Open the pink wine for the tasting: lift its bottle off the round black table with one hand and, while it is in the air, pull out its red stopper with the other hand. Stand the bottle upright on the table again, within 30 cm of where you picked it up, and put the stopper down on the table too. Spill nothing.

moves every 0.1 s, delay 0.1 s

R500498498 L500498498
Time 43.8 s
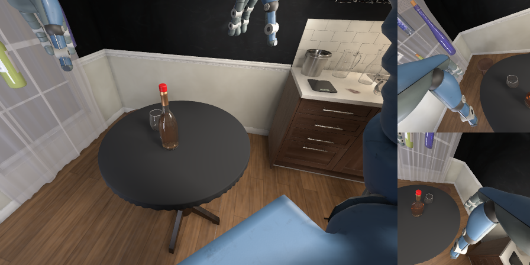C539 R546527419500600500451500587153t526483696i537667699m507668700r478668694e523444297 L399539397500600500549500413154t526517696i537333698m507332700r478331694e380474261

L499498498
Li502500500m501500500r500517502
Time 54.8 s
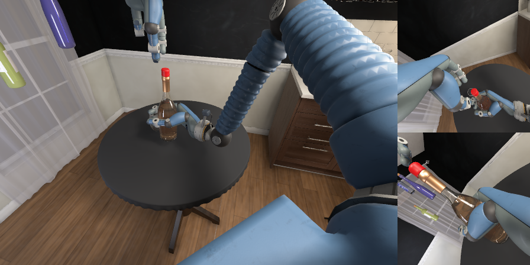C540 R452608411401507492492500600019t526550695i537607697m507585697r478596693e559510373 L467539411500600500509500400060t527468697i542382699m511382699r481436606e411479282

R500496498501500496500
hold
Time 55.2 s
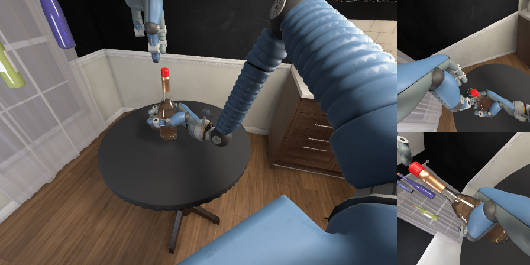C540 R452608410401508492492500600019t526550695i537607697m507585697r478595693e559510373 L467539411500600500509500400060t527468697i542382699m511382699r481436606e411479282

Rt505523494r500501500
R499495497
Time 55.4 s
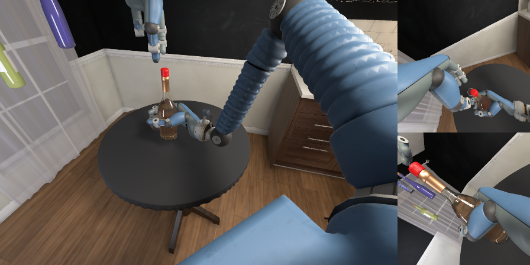C540 R452608410401508492492500600019t526550695i537607697m507585697r478595693e559510373 L467539411500600500509500400060t527468697i542382699m511382699r481436606e411479282

hold
Rr500499500
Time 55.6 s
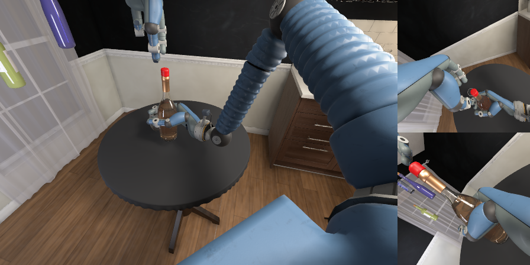C540 R452608410401508492492500600019t526550695i537607697m507585697r478596693e559510373 L467539411500600500509500400060t527468697i542382699m511382699r481436606e411479282

hold
R500496498
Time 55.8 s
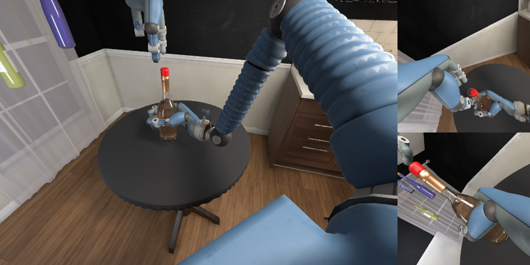C540 R452608410401508492492500600019t526550695i537607697m507585697r478596693e559509373 L467539411500600500509500400060t527468697i542382699m511382699r481436606e411479282

Rr500501500
hold
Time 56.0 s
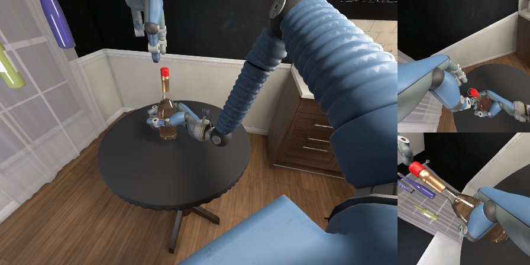C540 R452608410401508492492500600019t526550695i537607697m507585697r478595693e559509373 L467539411500600500509500400060t527468697i542382699m511382699r481436606e411479282

L502500497t500495500i500504500m500505500
Rr500499500 L506506498500500501500
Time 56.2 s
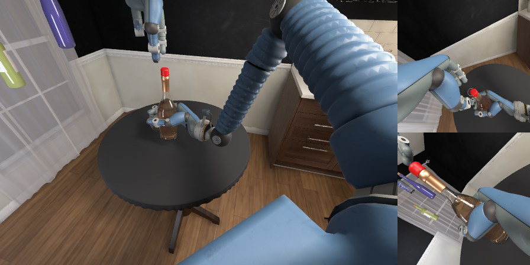C540 R452608410401508492492500600019t526550695i537607697m507585697r478596693e559509373 L467539411500600500509500400059t527468697i542383699m511382699r481436606e411479282

L511514498500500503500i500504500m500505500
R500496498 L513525499500500504500t500497500i500504500m500505500
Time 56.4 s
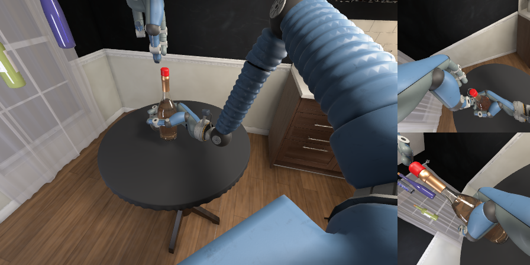C540 R452608410401508492492500600019t526550695i537607697m507585697r478596693e559509373 L468540411500600500509500400053t527464697i541386699m511386699r481436606e412479282

R500496498r500501500 L512531498500500504500i500504500
L508532498500500503500t500498500i500504500m500505500
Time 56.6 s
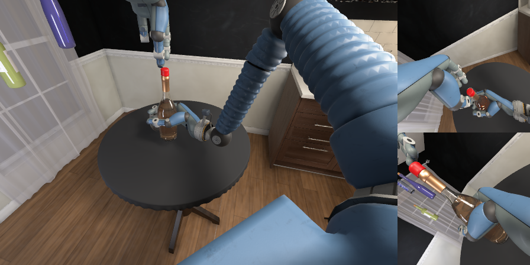C540 R452608410401508492492500600019t526550695i537607697m507585697r478595693e559509373 L470545411497600500509500400047t527463698i541388699m511390699r481436606e414480284

L502526497500500503500t499497500i500504500m500505500
Rr500499500 L499518497i500504500m500505500
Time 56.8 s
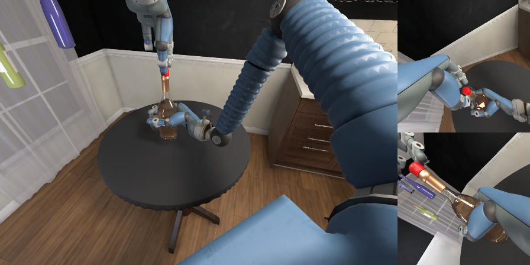C540 R452608410401508492492500600019t526550695i537607697m507585697r478596693e559509373 L471552411495600500509500400044t527462698i541391699m511392699r481436606e415481285

L499510497t500497500i500504500m500505500e505509508
L500504497t500497500i500504500m500505500e505508507
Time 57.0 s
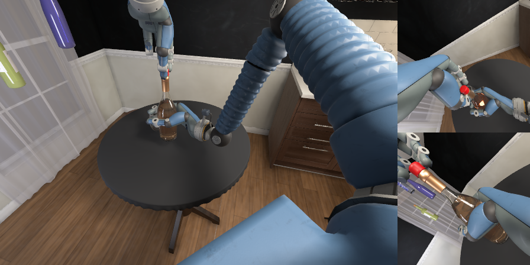C540 R452608410401508492492500600019t526550695i537607697m507585697r478596693e559509372 L471554411493600500509500400040t526460698i541393699m511395699r481436606e415482285

Rr500501500 L500500498t500497500i500504500m500505500e506507506
Lt500496500i500504500m500505500e505509507
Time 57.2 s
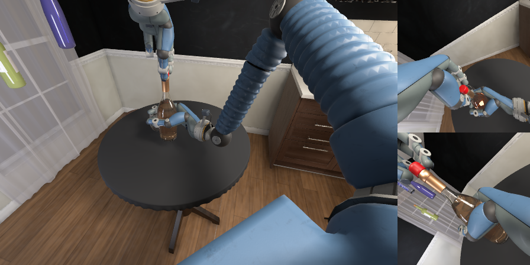C540 R452608410401508492492500600019t526550695i537607697m507585697r478595693e559509373 L471556411494600500509500400035t526458698i541396699m511399699r481436606e415482285

Lt500496500i500504500m500499500
Rt505522494r500499500 Lt500496500i500504500m500498500
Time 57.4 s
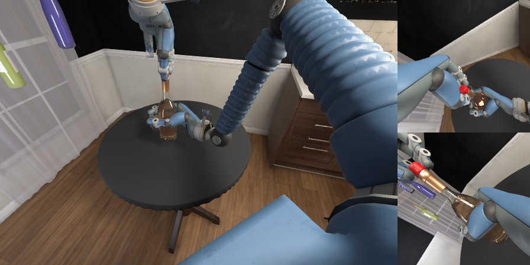C540 R452608410401508493492499600019t526550695i537607697m507585697r478596693e559510373 L471556411494600500509500400030t527456698i541399699m511401700r481436606e416482285

Lt500496500i500504500
Lt500496500i500501500
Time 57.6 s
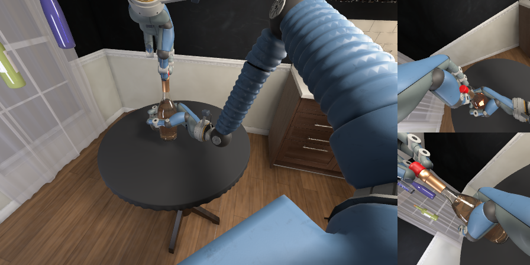C540 R452608410401508493492500600019t526551695i537607697m507585697r478596693e559510373 L471556411494600500509500400028t527453698i542401700m511399700r481436606e415482285

R499496498499500496500r500501500 Lt500496500i500499500
L500498497t500496500
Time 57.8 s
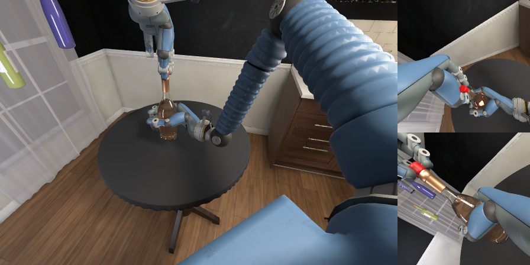C540 R452608410401508493493499600019t527551695i537607697m507585697r478595693e559510373 L471556411494600500509500400025t527451698i542401700m511399700r481436606e415482285

Lt500496500
Rr500499500 Lt500496500
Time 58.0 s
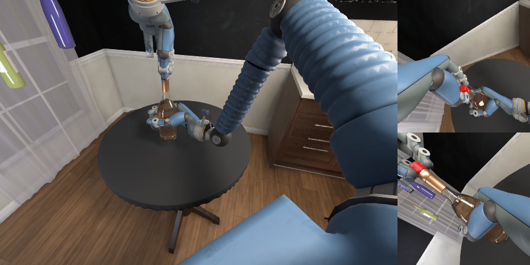C540 R451608410401509493493500600019t527551695i537607697m507585697r478596693e559509373 L471556411494600500509500400024t527449698i542400700m511398700r481436606e415482285

Lt500493498i499505498m500505498r500500499
Lt501482494i498511497m499511496r500500496
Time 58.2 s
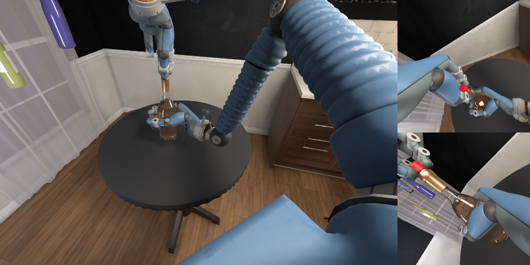C540 R451608410401509493493501600019t527551695i537607697m507585697r478596693e559509373 L471556411494600500509500400023t527447698i542399700m511398700r481436606e415482285

Rr500501500 Lt503471490i498516495m499516494r500500495
Lt503471490i498516495m499515494r500500495
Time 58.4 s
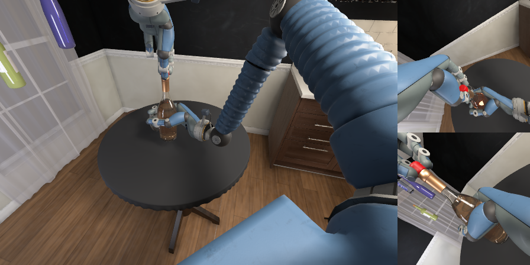C540 R451608410401509493493500600019t527551695i537607697m507585697r478595693e559509372 L471556411494600500509500400019t527446697i541401699m511400699r481436604e416482285

R500496498500499497500 L499497497t503471490i498516495m499515494r500500495
Rr500499500 L499495497r500499495
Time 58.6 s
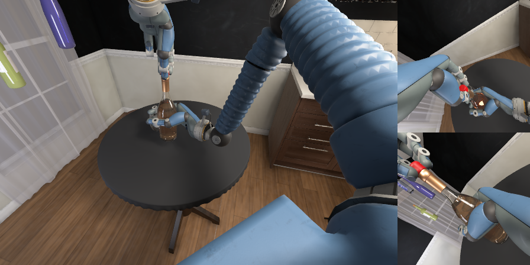C540 R451608410401509493493500600019t527551695i537607697m507585697r478596693e559509372 L471556411494600500509500400019t527446697i542402699m511400699r481436601e415482285

L500493497r500499496
L500490498m500515494r500499496
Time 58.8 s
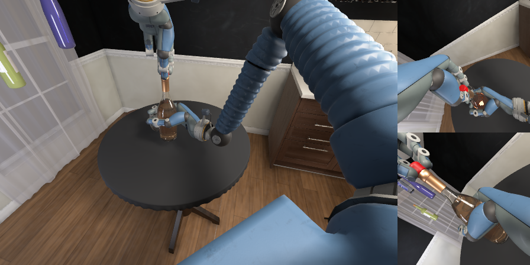C540 R452608410401509492492500600019t527551695i537607697m507585697r478596693e559509372 L471556411494600500509500400018t527446697i542402699m510401699r481435597e415482285

Ri500492499r500501500 L500487498r500499496
L500485498
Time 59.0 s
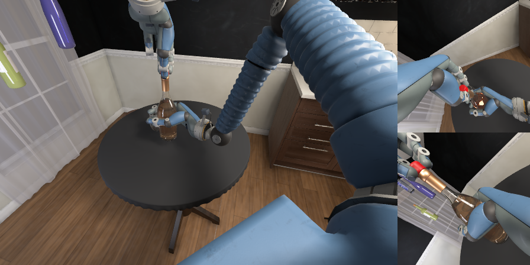C540 R452607410401509492492500600019t528551695i537607697m508584697r478595693e559508372 L471555411494600499509500400018t527446697i542402699m511401699r481434595e416482285

L501482497r500498497
Rr500499500 L501480497
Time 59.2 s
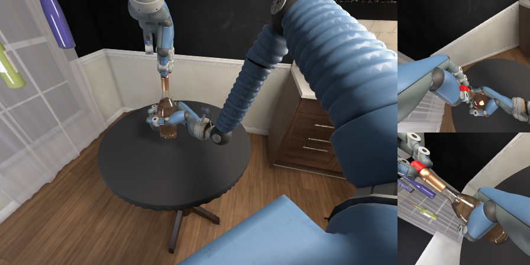C540 R452606410401510493493499600019t528551695i537607697m508584697r478596693e559507372 L471554411493600499509500400019t527446697i542402699m511400699r481434593e416482285

L502478498
L501477498t503470489r500499499
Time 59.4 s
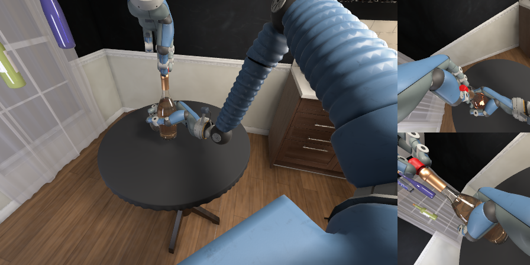C540 R452606410401511493493499600019t529551695i537607697m508584697r478596693e559506372 L471553411494600499509500400018t526446697i542402699m511400699r481432591e416481285

Rr500501500 L501486497
L500487498
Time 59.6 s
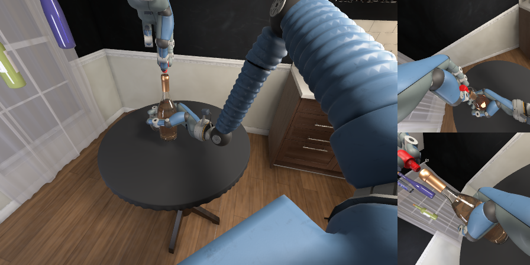C540 R452608410401509492492501600019t528551695i537607697m508584697r478595693e559509372 L472548411494600500509500400018t526446697i542402699m511400699r481432591e417480285

L500485497
Rr500499500 L500485497
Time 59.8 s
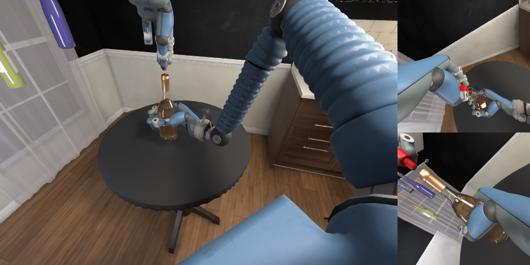C540 R452608410401509492492501600019t527551695i537607697m508584697r478596693e559509372 L472546411494600500509500400018t526445697i542402699m511400699r481431590e417480284

L500488497
R500496498501500497500 L500493498
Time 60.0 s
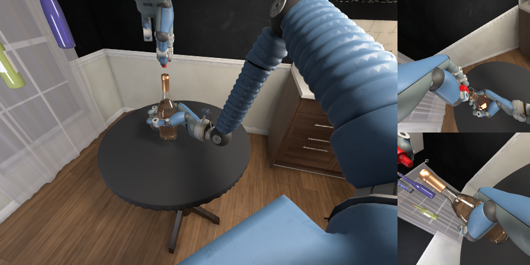C540 R452608410401509492492501600019t527551695i537607697m508584697r478596693e559509372 L472543411494600500509500400018t526445697i542402699m511400699r481431590e418479284

Rr500501500
hold
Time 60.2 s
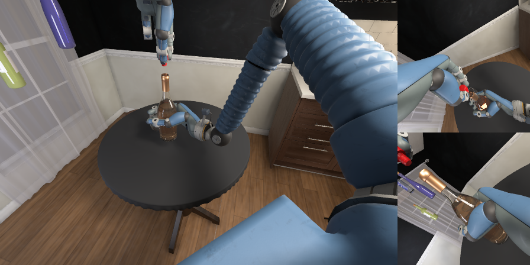C540 R452608410401509492492501600019t527551695i537607697m508584697r478595693e559509373 L472542411494600500509500400018t526445697i542402699m511400699r481431590e418479284

hold
R499496498t503521495r500499500
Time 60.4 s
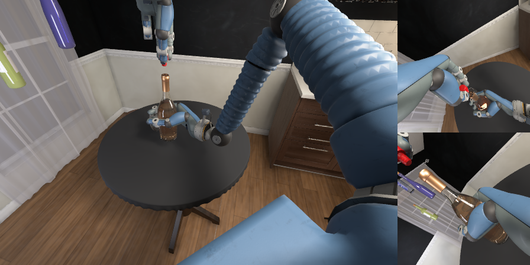C540 R452608410401509492492500600019t527551695i537607697m508584697r478596693e559509372 L472543411494600500509500400018t526445697i542402699m511400699r481431590e419479284

R501496497 L496499495
R507496496 L490501492
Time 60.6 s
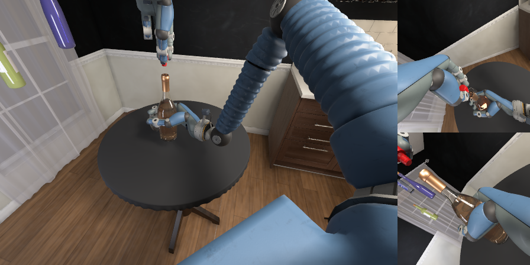C540 R452608410401509492492500600019t527550695i537607697m508584697r478596693e559509372 L472543411494600500509500400018t526445697i542402699m511400699r481431590e419479284

R514499495501501496500r500501500 L480507488500500499500
R522505494501502495500 L469517484
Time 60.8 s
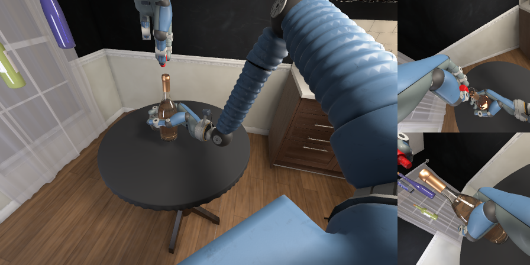C540 R453608410401509492492500600019t527550695i537607697m508584697r478595693e559509372 L470543410493600500509500400018t526445697i542402699m511400699r481431590e417479283

R525513493501502494500 L462527480500500498500
R522522493500501493500r500499500 L460537479
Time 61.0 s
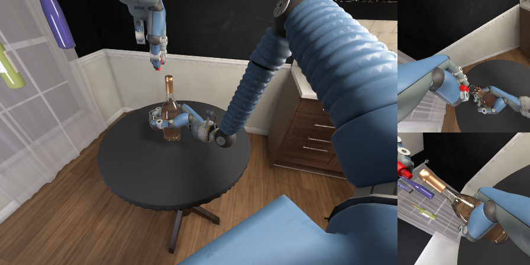C540 R457610409401511494494500600019t527550695i537607697m508584697r478596693e561509373 L465547408494600500509501400018t526445697i542402699m511400699r481431590e411478282

R517527494500501494500 L463544481500500498500
R510525496500501495500 L468550483e470517498
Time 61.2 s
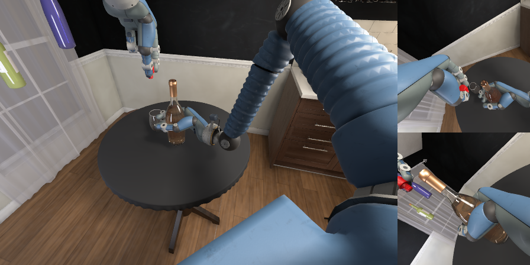C540 R461614408401513494494500600019t527550695i537607697m508584697r478596693e563510373 L458554404495600501509501400018t526445697i542402699m511400699r481431590e403478279

R506519498r500501500 L473554486499500498500e476519502
R502511498 L478556487e480522505
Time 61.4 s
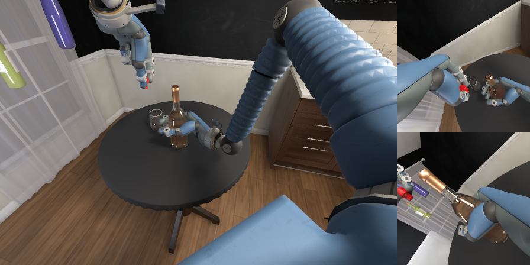C540 R463620408401514495495500600019t527550695i537607697m508584697r478595693e563514374 L452563402496600501509502400018t526445697i542402699m511400699r481431590e396480277

R501506498 L480557488e482525508
R500501497r500499500 L484558489499500499500e485527511
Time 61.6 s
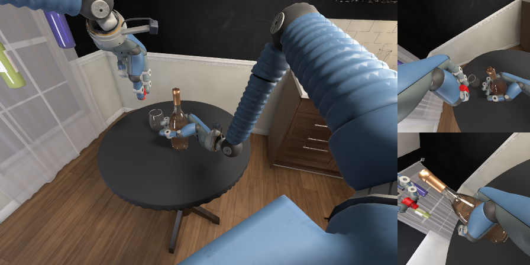C540 R464622408401514495495500600019t527550695i537607697m508584697r478596693e563517375 L449573400497600501509501400018t526445697i542402699m511400699r481431590e392482276

R499499498500500496500 L485559491e488528513
L488560492499500498500e491529514
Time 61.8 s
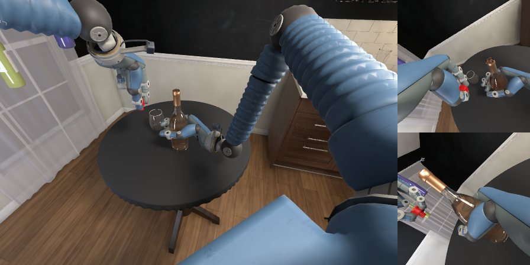C540 R464623408401514495495500600019t527550695i537607697m508584697r478596693e563518375 L446581399498600501509501400018t526445697i542402699m511400699r481431590e388485276

R500498498r500501500 L490560493e493531515
L492560494e495533516
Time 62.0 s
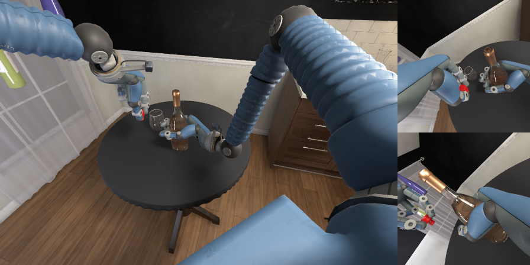C540 R463623408401514495495501600019t527550695i537607697m508584697r478595693e562518375 L444595398499600500508500400018t526445697i542402699m511400699r481431590e386489278

R501498498 L493560495501499499500
Rr500499500 L494561495
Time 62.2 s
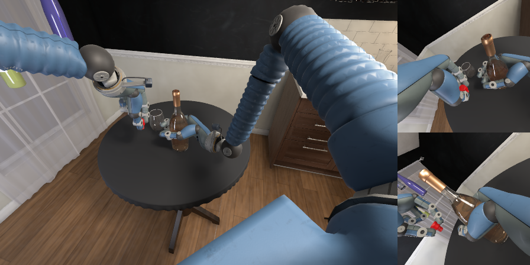C540 R464623408401515495496501600019t527550695i537607697m508584697r478596693e563518375 L442606397499600499509499400018t526445697i542402699m511400699r481431590e385494280

L496561495
R499497498 L497561496
